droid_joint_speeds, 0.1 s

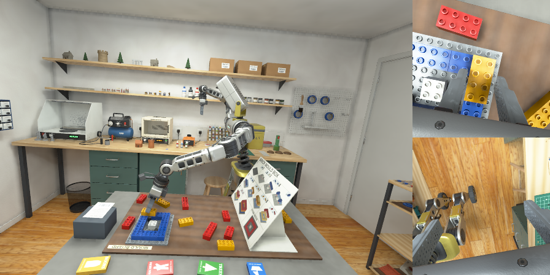R joints 9 127 20 104 -46 105 -156, 297 -358 1283, 0 0 -100, 0 -100 0, 110. L joints 76 62 -96 60 -84 50 -5, 545 505 890, 35 -1 -94, -3 -100 0, 37. Torso joints 467. Base. Camera 373 1304 1379, -8 -98 -18, -100 7 7

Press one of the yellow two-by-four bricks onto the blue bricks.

[-0.01, 0.01, 0.00, 0.00, 0.00, -0.01, 0.00, 0.00, 0.02, 0.01, 0.01, 0.01, -0.01, 0.02, 0.01, 0.66, 0.000, 0.000, 0.000, 0.00]
